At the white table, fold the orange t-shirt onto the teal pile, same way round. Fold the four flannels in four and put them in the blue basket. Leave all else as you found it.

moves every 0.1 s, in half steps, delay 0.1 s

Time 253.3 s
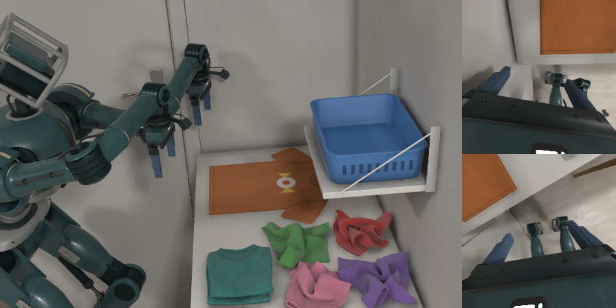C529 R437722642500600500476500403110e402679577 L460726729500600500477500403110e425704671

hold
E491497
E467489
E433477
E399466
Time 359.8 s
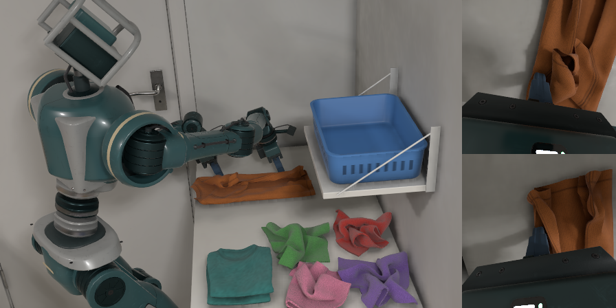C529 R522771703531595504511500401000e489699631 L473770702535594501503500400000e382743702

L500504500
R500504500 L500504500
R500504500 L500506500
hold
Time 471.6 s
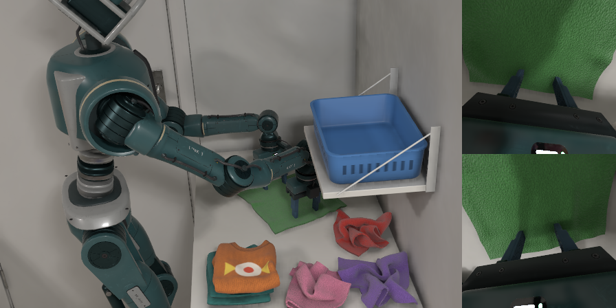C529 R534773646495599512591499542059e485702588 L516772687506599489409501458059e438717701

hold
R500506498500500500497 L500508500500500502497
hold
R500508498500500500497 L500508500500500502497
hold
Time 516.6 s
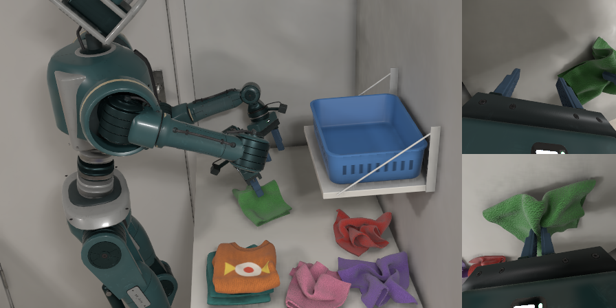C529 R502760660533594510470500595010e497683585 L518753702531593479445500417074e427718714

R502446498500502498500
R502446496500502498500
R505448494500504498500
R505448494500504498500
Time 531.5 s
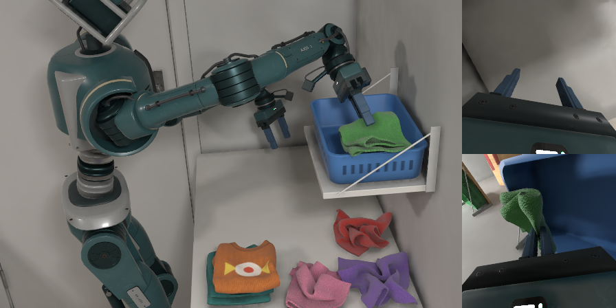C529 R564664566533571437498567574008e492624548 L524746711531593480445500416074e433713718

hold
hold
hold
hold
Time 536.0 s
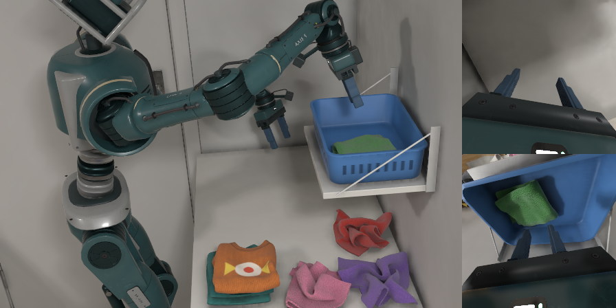C529 R560658582534593488497514599034e489626539 L524746711531593480445500416074e433713718

R500500500504506498510
R500500498508514499500
R502500498512524497500
R504502498516530497500
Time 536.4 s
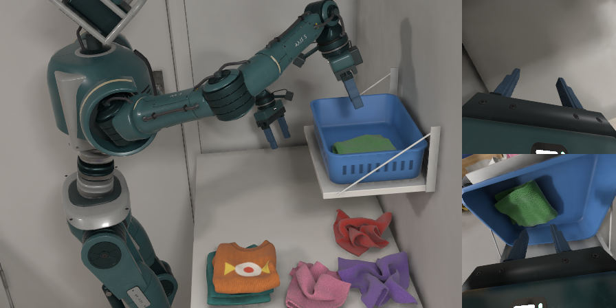C529 R560658582534593489507509599044e489627538 L524746711531593480445500416074e433713718

R504502500518534498500
R502500498520534498500e496496496
R502500498520534496500
R504500496518534496500
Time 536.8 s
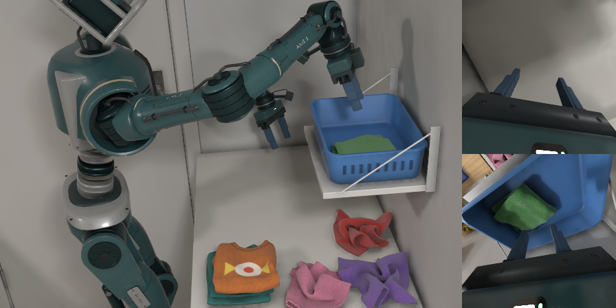C529 R561658582534594494531495595044e488627537 L524747711531593480445500416074e433713718

R504502498518534498500
R506502499518534498500
R504500498518536496500
R504500496518536496500
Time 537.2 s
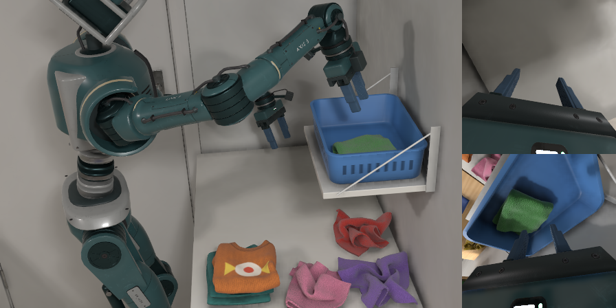C529 R562658581536593498556480580044e487628536 L524746711531593480445500416074e433713718

R506500497518534496500
R506502497518532498500
R506502497518534498500
R506502497516536499500
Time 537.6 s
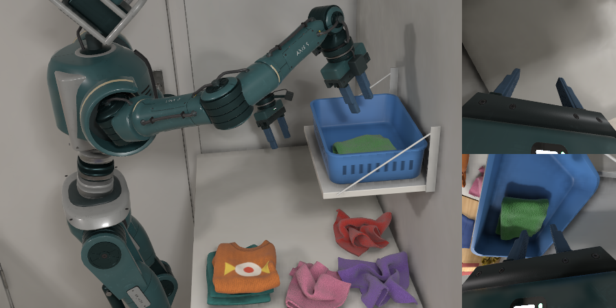C529 R563658581538593501573469561044e487630534 L524746711531593480445500416074e433713718

R506502497516536499500
R506504497516536499500e500496500
R506506495514536499500
R506506495514536499500
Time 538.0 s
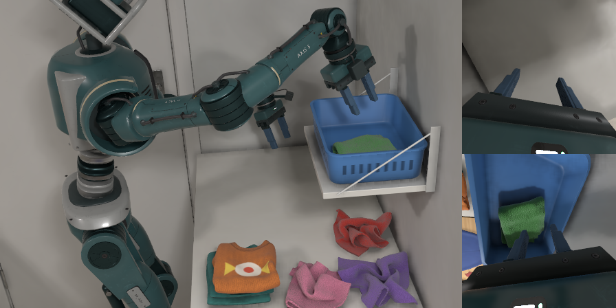C529 R564659580538592501586464536044e487630534 L524746711531593480445500416074e433713718

R508508497516536501500
R510508497516536501500
R508508497514536499500
R508508495514536499500
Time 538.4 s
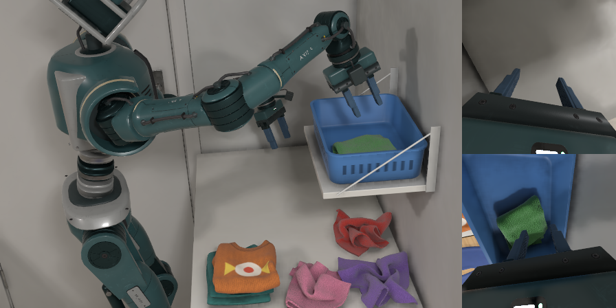C529 R566661579538592501592462512044e488631535 L524747711531593480445500416074e433713718

R509510493514536499500
R508510495514536499500
R508510495516536499500
R510508495516536499500e502500502
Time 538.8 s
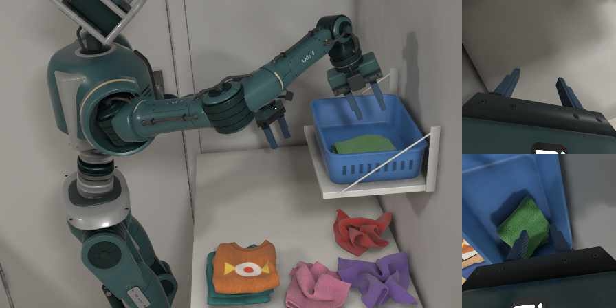C529 R568663578539592501591462483044e488632534 L524747711531593480445500416074e433713718

R510508495516536501500e502496504
R510508497516534501500
R508506495516534503500
R509508493516536503500
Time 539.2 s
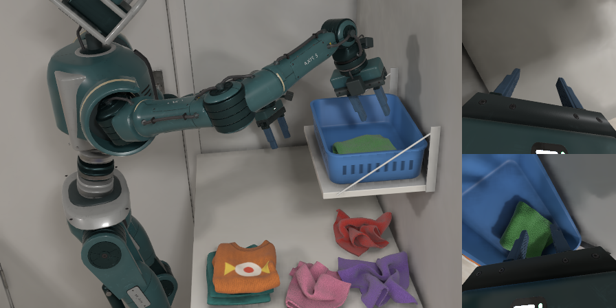C529 R570664577538593502582467453044e488632535 L524746711531593480445500416074e433713718

R510506495516536503500
R510506495518536504500
R510506495518534504500
R511508493516534501500
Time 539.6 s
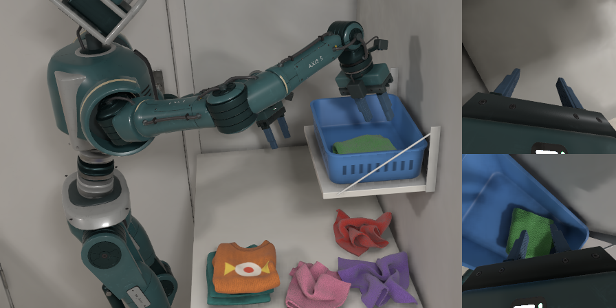C529 R572666576536593503570475433044e490633536 L524747711531593480445500416074e433713718

R510508495516534501500
R512508495516536503500
R512510497518536504500
R514512497518534504500e503500506
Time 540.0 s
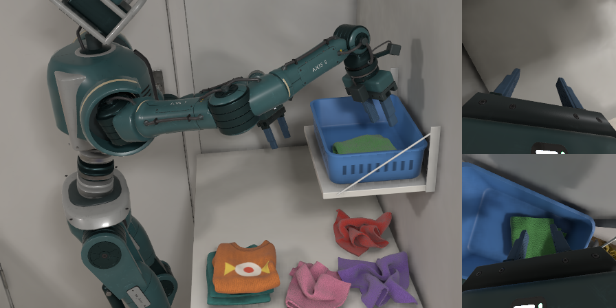C529 R575668575536593506548487413044e491634538 L524747711531593480445500416074e433713718

R514514495516534503500
R516516497516534503500
R520526500516532503500
R522536500512526501500
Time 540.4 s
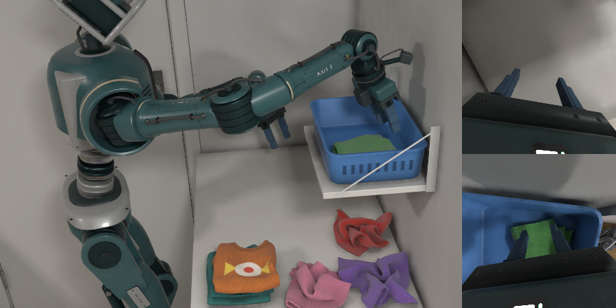C529 R578671574535594508528497404044e492636539 L524746711531593480445500416074e433713718

R520542500506514501500
R514542499
R508526501
R502510500
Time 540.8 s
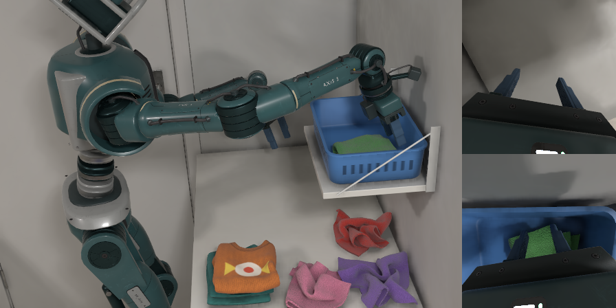C529 R581679574535593508522500403044e494639541 L524747711531593480445500416074e433713718

hold
hold
R500504500500502500500
R502508500
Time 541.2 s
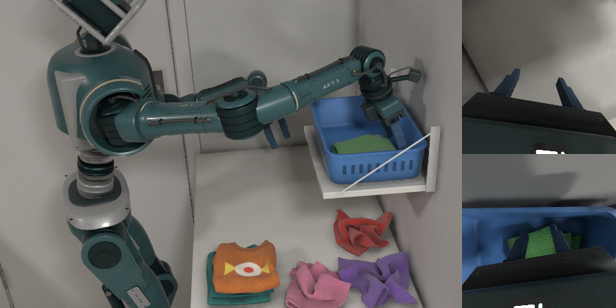C529 R581679574535593508522500402044e494639541 L524746711531593480445500416074e433713718

R502514500
R502516500
R502518500
R502518500
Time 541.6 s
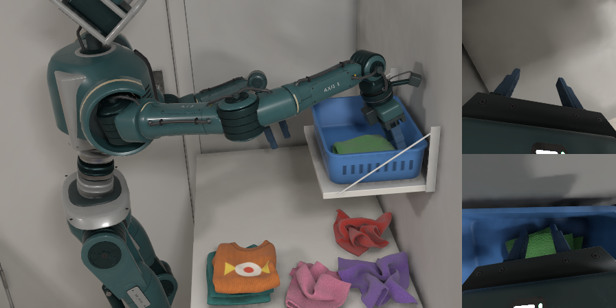C529 R581683574535593508522500402044e494641541 L524746711531593480445500416074e433713718

R502514500
R502510498
R502506498
hold
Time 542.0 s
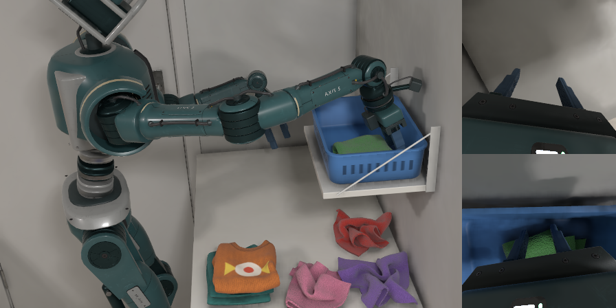C529 R582685574535593508522500402044e494642541 L524746711531593480445500416074e433713718

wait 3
R500504500
R500508500
R500508500
R500508500
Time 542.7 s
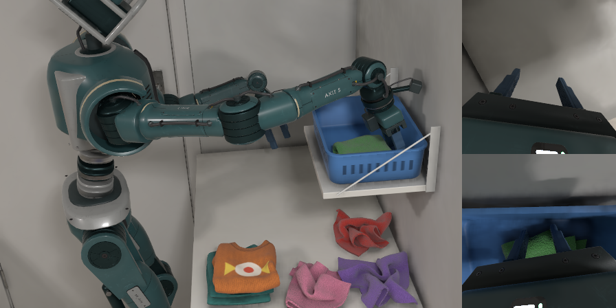C529 R582686574535593508522500402044e494642540 L524746711531593480445500416074e433713718

R500508500
R500508500
R500510500
R500510500
